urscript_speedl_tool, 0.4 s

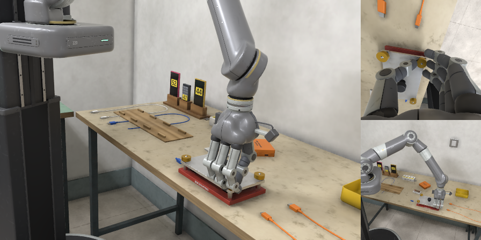R 147 393 813, 0 100 0, -73 0 -68, 22, tips 0 -21 174, 30 16 176, 0 24 179, -30 15 176. Base. Camera 458, 2 30 96, 100 -5 0

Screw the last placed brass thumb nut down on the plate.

speedl(in_tool([0.003, 0.002, 0.000, -0.01, -0.01, 2.06]), a=5)
rq_move(243)
set_thumb([0.000, 0.000, 0.000])
set_index([0.000, 0.000, 0.000])
set_middle([0.000, -0.003, -0.002])
set_ring([0.000, 0.000, 0.000])
set_base([0.000, 0.000, 0.000])
